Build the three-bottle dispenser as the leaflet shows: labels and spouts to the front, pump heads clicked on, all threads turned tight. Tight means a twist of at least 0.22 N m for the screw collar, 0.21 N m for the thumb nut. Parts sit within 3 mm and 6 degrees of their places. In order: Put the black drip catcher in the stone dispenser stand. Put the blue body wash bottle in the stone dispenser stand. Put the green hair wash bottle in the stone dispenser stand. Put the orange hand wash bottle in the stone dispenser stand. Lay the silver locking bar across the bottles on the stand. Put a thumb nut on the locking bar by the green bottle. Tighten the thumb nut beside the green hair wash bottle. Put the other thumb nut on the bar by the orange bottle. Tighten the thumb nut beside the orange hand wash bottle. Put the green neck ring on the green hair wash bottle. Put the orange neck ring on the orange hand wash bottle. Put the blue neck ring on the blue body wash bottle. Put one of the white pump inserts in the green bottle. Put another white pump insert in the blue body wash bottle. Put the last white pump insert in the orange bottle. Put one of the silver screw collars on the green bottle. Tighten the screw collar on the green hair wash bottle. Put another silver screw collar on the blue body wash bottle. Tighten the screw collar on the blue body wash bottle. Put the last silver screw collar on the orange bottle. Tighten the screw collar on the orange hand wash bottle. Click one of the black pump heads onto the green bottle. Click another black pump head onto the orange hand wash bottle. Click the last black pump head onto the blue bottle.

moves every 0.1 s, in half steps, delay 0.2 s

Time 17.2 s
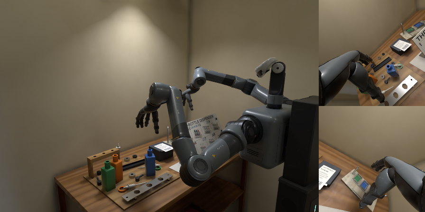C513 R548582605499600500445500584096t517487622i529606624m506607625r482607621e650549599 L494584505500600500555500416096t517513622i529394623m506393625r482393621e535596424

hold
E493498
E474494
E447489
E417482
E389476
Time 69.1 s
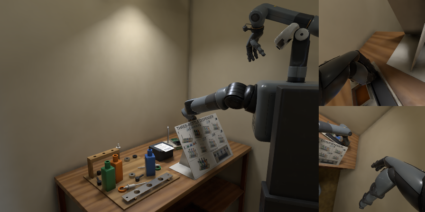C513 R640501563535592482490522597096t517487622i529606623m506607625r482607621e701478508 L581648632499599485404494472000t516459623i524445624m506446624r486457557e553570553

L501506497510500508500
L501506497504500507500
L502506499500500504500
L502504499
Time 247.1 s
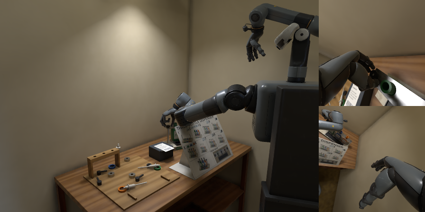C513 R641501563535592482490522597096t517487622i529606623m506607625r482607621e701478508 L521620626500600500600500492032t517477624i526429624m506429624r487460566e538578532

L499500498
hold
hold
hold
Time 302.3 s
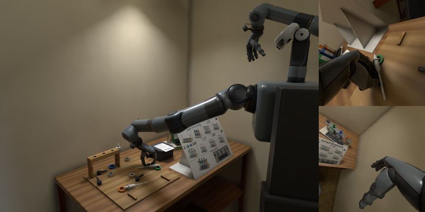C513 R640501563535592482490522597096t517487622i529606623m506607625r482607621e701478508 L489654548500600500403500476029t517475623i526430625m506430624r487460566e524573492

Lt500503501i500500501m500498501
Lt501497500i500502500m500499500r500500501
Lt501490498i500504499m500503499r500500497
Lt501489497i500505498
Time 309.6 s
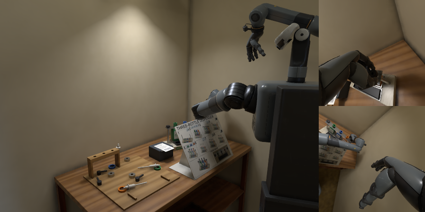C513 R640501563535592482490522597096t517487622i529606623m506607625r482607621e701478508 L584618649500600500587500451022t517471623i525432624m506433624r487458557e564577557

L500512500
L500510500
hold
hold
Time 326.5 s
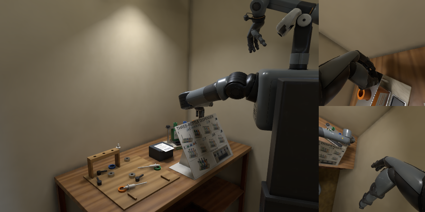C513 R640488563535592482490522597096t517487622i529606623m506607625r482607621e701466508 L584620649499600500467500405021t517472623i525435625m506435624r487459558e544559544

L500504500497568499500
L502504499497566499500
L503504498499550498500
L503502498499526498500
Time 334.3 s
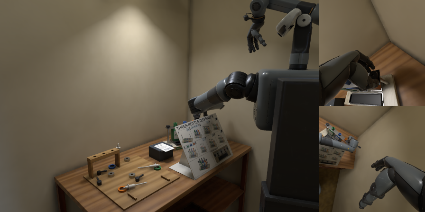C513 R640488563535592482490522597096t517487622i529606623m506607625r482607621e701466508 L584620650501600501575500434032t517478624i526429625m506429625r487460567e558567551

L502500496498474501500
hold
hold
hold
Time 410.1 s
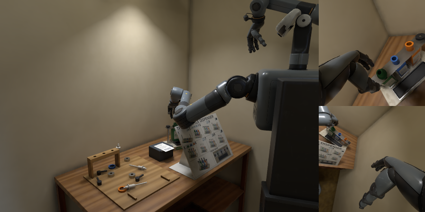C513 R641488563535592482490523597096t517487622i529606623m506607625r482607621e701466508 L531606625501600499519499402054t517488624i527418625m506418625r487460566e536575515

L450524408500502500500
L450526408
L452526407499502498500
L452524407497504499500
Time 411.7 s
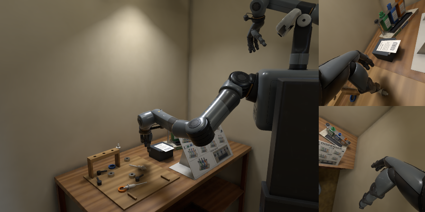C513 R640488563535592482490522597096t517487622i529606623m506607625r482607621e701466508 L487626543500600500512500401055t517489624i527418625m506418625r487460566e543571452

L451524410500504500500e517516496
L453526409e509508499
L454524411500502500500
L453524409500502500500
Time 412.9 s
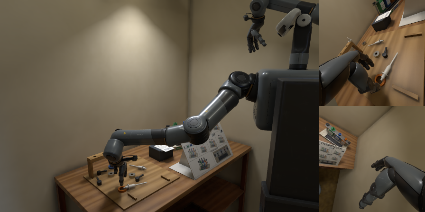C513 R640488563535592482490522597096t517487622i529606623m506607625r482607621e701466508 L458642490500600500507500400055t517489624i527418625m506418625r487460566e541570455

L502500499
hold
L499500498e495486492
Le489472486
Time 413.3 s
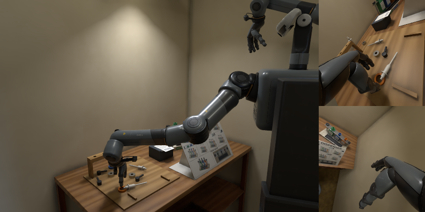C513 R641488563535592482490522597096t517487622i529606623m506607625r482607621e701466508 L458642490500600500507500400055t517489624i527418625m506418625r487460566e540570456

Le487468487
L500498500
hold
hold
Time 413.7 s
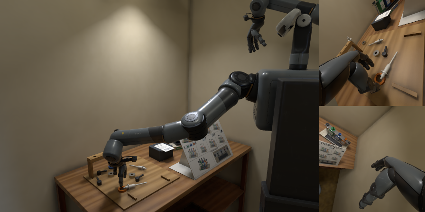C513 R640488563535592482490522597096t517487622i529606623m506607625r482607621e701466508 L458642490500600500507500400055t517489624i527418625m506418625r487460566e538565454

L501520502
L499542503
L499548503
L499540503
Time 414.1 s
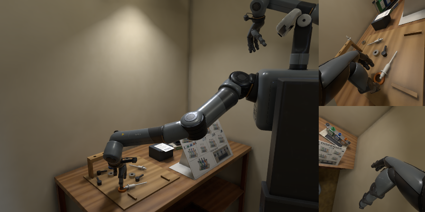C513 R641488563535592482490522597096t517487622i529606623m506607625r482607621e701466508 L458645490500600500507500400055t517489624i527418625m506418625r487460566e538565455

L501530502
L501522502
L502510499
hold
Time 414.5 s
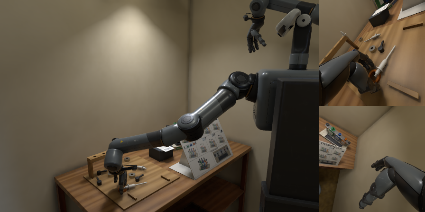C513 R640488563535592482490522597096t517487622i529606623m506607625r482607621e701466508 L458653491500600501507501400055t517489624i527418625m506418624r487460566e536569461

hold
hold
L499502498t500494500i499506500m500505500
L499498498t500489500i499510500m500510500
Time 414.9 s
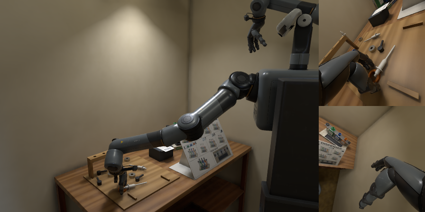C513 R641488563535592482490522597096t517487622i529606623m506607625r482607621e701466508 L458653491500600500507500400055t516489624i527418625m506418624r487460566e536569462

Lt501495500i500502500m500502500
L500498500t501491499i500503500m500503500r500500497
Lt501488498i500505499m500505499
Lr500500497
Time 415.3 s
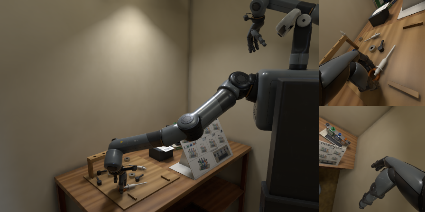C513 R640488563535592482490522597096t517487622i529606623m506607625r482607621e701466508 L457653490500600500507500400042t517482624i526424625m506423624r487460566e536569462

Lt501491499i499507499m500506499r500500497
Lr500500497
Lt501490498r500500497
Lt501489498r500500497
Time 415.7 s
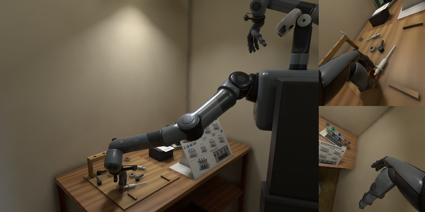C513 R640488563535592482490522597096t517487622i529606623m506607625r482607621e701466508 L457653490500600500507500400035t517478623i526426624m506427624r487459562e536569462

hold
Lr500499498
hold
L498500501
L496496505r500499499
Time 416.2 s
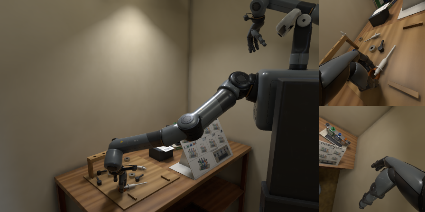C513 R640488563535592482490522597096t517487622i529606623m506607625r482607621e701466508 L457653490500600500507500400035t517478623i526426624m506427624r487459558e536569462

L487488513
L481474522498502501500
L491446527498506501500e495474477
L510422530500508500500
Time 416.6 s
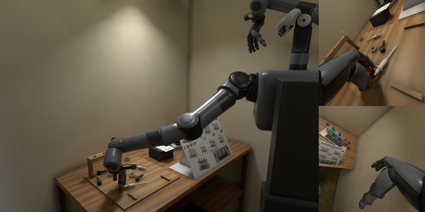C513 R640488563535592482490522597096t517487622i529606623m506607625r482607621e701466508 L456652492500600500507500400035t517478623i526426624m506427624r487458557e535568463

L535428544500508500500
L553444563500510500500e532504453
L562464577499510498500e538532478
L561476584500510500500e530530490
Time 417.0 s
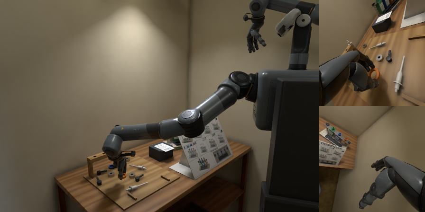C513 R640488563535592482490522597096t517487622i529606623m506607625r482607621e701466508 L458638500500600499502499400034t517477623i526426624m506427624r486458557e536563454

L562480589500510500500e522526498
L563482586502510499500e518530505
L564480585502510499500e512524507
L565478582500510500500
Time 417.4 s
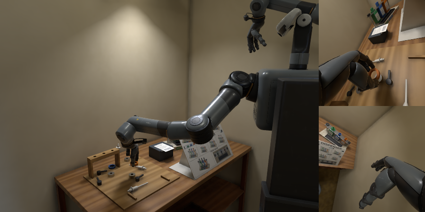C513 R640488563535592482490522597096t517487622i529606623m506607625r482607621e701466508 L472632518499600499494499400034t517477623i526426624m506427624r486458557e543569451

L565480582500510500500
L564480585500510500500
L563480586500510500500
L563480586500510500500
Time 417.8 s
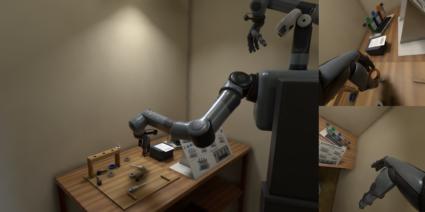C513 R641488563535592482490522597096t517487622i529606623m506607625r482607621e701466508 L487628536500600499487499401034t517477623i526426624m506427624r486458557e544572453

L563480583500510500500
L564480585502512499500
L563480583502512499500
L564478585500510500500
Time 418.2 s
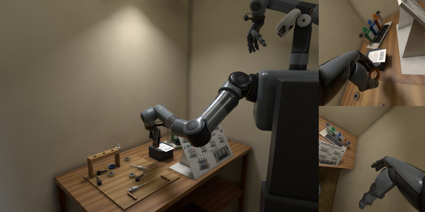C513 R640488563535592482490522597096t517487622i529606623m506607625r482607621e701466508 L501623555499600498479498402034t517477623i526426624m506427624r486458557e541574458

L564480585500510500500
L564480585500510500500
L564478585500506500500
L564478585
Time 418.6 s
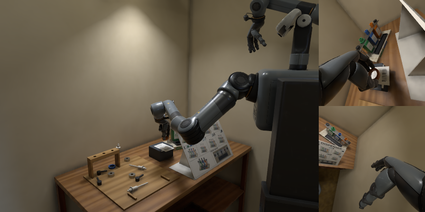C513 R640488563535592482490522597096t517487622i529606623m506607625r482607621e701466508 L515619573500600498471498404034t517477623i526426624m506427624r486458557e537576469

L563480583501502502500
L566480584
L566480584
L563480583
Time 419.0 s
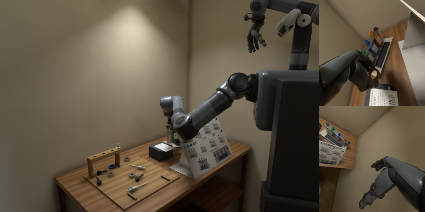C513 R640488563535592482490522597096t517487622i529606623m506607625r482607621e701466508 L530615592500600498468498405034t517477623i526426624m506427624r486458557e534577484

L564478585
L564478585
L566478584
L566480584
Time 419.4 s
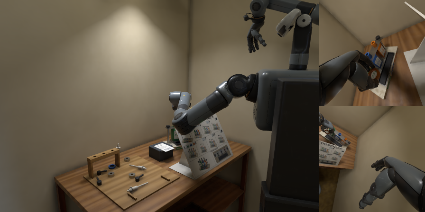C513 R640488563535592482490522597096t517487622i529606623m506607625r482607621e701466508 L544611611500600497467497406034t517477623i526426624m506427624r486458557e534577502

L566480584
L565482582
L563492579
L557506570
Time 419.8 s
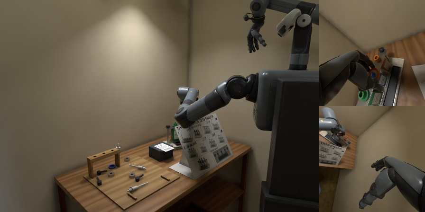C513 R640488563535592482490522597096t517487622i529606623m506607625r482607621e701466508 L559607629500600497467497406034t517477623i526426624m506427624r486458557e539575522

L537526543
L515538516
L503526501
hold
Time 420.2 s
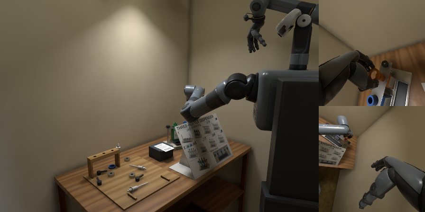C513 R641488563535592482490522597096t517487622i529606623m506607625r482607621e701466508 L570608644500600497467497405034t517477623i526426624m506427624r486458557e547574537

L499500498
hold
L503502501
L503508501
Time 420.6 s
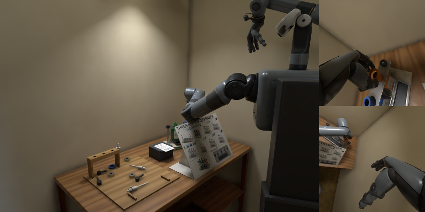C513 R640488563535592482490522597096t517487622i529606623m506607625r482607621e701466508 L570611644500600498467498405034t517477623i526426624m506427624r486458557e548575536

L503514501
L500516500
L500514500
hold
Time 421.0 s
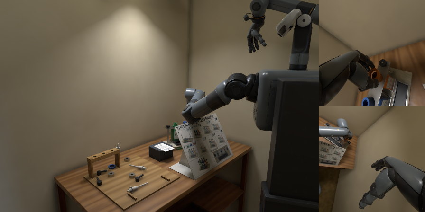C513 R641488563535592482490522597096t517487622i529606623m506607625r482607621e701466508 L571613645500600498467498405034t517477623i526426624m506427624r486458557e549576536

L501506497
hold
hold
L498522501
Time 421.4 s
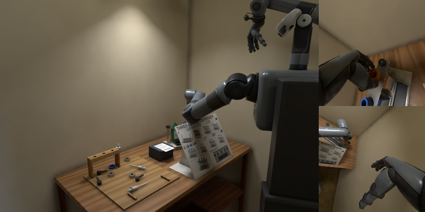C513 R641488563535592482490522597096t517487622i529606623m506607625r482607621e701466508 L571614644500600498467498405034t517477623i526426624m506427624r486458557e549576536

L500538500
L500534500
L501514502
L502506499
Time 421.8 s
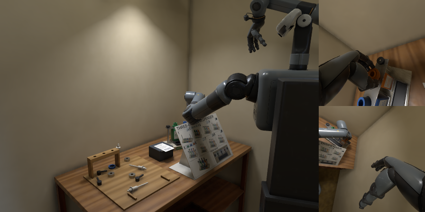C513 R640488563535592482490522597096t517487622i529606623m506607625r482607621e701466508 L570619644500600498468498405034t517477623i526426624m506427624r486458557e550577536

L502502499
hold
Lt503489498
hold
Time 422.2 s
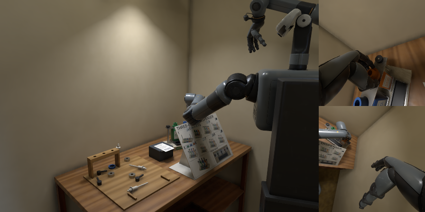C513 R640488563535592482490522597096t517487622i529606623m506607625r482607621e701466508 L570621644500600498468498405034t516477623i526426624m506427624r486458557e550578535

hold
L502502499t501492498i500504499m500503499
Lt500497500i500501500m500501500
Lt500501500i500499500m500499500
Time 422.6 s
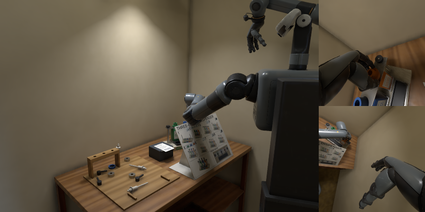C513 R640488563535592482490522597096t517487622i529606623m506607625r482607621e701466508 L570621645500600498468498405034t517478623i526426624m506427624r486458557e550578535

Lt500501500i500499500m500499500
Lt500501500i500498500m500498500
Lt500502500i500497500m500497500
Lt500507500i501493500m500494500r500501501
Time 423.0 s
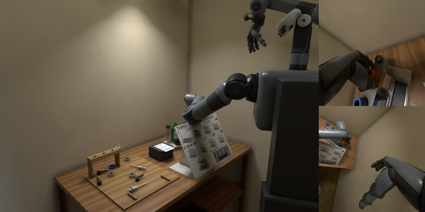C513 R640488563535592482490522597096t517487622i529606623m506607625r482607621e701466508 L570621644500600498468498405037t517480624i526426624m506426624r486458557e550578535

Lt500507500i501492500m500493500r500501505
Li501492500r500502506
Lm500499500r500501506
L500498500i500496501m500501500r500501505
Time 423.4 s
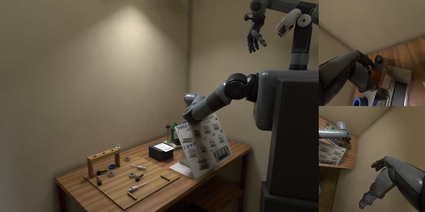C513 R641488563535592482490522597096t517487622i529606623m506607625r482607621e701466508 L571621644500600498467498405048t517485624i527420624m506420624r487459559e550578535

L500488500
L498476501i500501500r500500502
L498464501i500505500
L500458500
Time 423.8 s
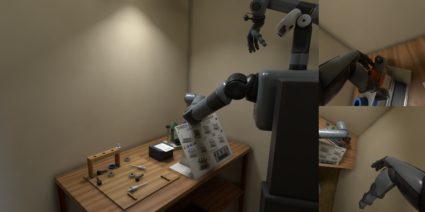C513 R640488563535592482490522597096t517487622i529606623m506607625r482607621e701466508 L571620644500600498468498405054t517487624i527414625m506419624r487460566e550578535

L502464499
L502474499
L500486500
hold
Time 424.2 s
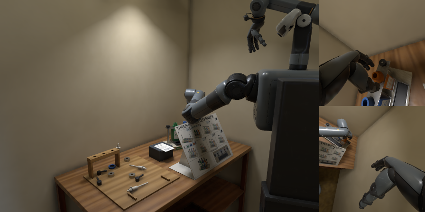C513 R640488563535592482490522597096t517487622i529606623m506607625r482607621e701466508 L570612644500600498467498405052t517487624i527419625m506419624r487460566e549576536

hold
Lt505498501i500497500
L500498500t530482499i502481498m500488502r500501507
Lt550460486i504460489m500463499r500491533
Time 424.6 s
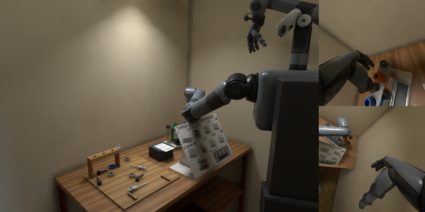C513 R640488563535592482490522597096t517487622i529606623m506607625r482607621e701466508 L570611644500600498467498405052t517487624i527419625m506419624r487460566e548575536

Lt548440469i505453481m500443487r497450552
Lt518433457i504461476m500445476r492407530
Lt487446463r492411497
Lt482470479i501491491m500487489r495450480
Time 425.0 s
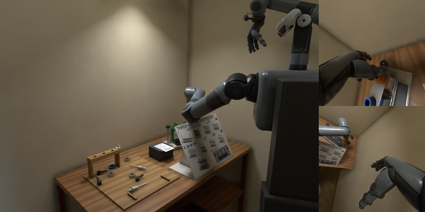C513 R640488563535592482490522597096t517487622i529606623m506607625r482607621e701466508 L570610644500600498467498405053t569451611i531380616m506382624r487449604e548575536

Lt490491495i500498498m500499499r498485489
L502500499t497503505i499507507m500521515r501506505
Lt494511513i498517514m500577518r505549518
Lt486517516i498520516m500604481r508592495
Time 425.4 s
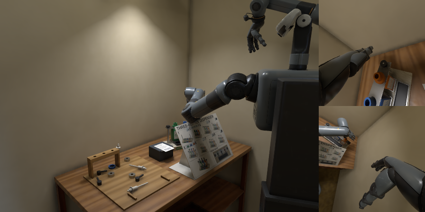C513 R640488563535592482490522597096t517487622i529606623m506607625r482607621e701466508 L570610645500600498467498405028t561399575i533359599m506349604r479361603e548575536

Lt478518514i498521514m500580445r507585454
Lt483512506m500532446r503547444
Lt491507502i499509504m500504474
Lt497504502m500499493r500501489
